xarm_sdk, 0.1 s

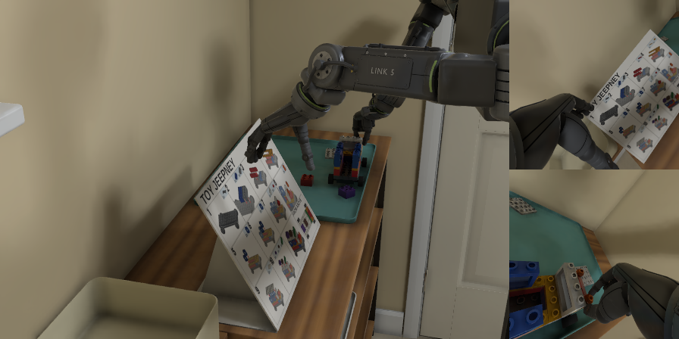R 275 -477 863, 3 -3 -100, 50 -87 5, 6, tips 11 27 104, 15 53 105, 5 38 53, -8 36 48, -18 35 43. L 483 258 1118, 0 0 -100, -91 42 0, 81, tips 13 10 103, 18 -89 104, 3 -90 105, -11 -90 102, -24 -88 86. Base. Camera 465 1296 1570, 6 -91 -41, -100 -6 -1
right.set_servo_cartesian([274.9, -477.1, 862.6, 177.4, -0.7, 29.8])
right.set_gripper_position(61)
right.move_thumb(10.8, 27.4, 104.5)
right.move_index(14.9, 53.4, 105.4)
right.move_middle(5.4, 38.2, 52.6)
right.move_ring(-8.2, 35.9, 47.7)
right.move_little(-18.4, 34.6, 43.5)
left.set_servo_cartesian([483.2, 257.8, 1118.4, 179.9, 0.0, -115.1])
left.set_gripper_position(850)
left.move_thumb(12.7, 10.4, 103.3)
left.move_index(17.7, -89.0, 104.2)
left.move_middle(3.3, -89.6, 105.2)
left.move_ring(-10.5, -90.1, 102.1)
left.move_little(-23.6, -87.9, 85.7)
base.move(0.0, 0.0, 0.0)

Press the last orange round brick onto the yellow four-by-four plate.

right.set_servo_cartesian([274.6, -477.1, 885.3, 177.4, -0.7, 29.8])
right.set_gripper_position(108)
right.move_thumb(11.3, 22.4, 104.5)
right.move_index(14.4, 57.3, 105.4)
right.move_middle(5.4, 37.7, 54.6)
right.move_ring(-8.2, 36.1, 47.4)
right.move_little(-18.2, 34.7, 43.5)
left.set_servo_cartesian([483.1, 257.9, 1118.5, 180.0, 0.1, -115.1])
base.move(0.0, 0.1, 0.0)
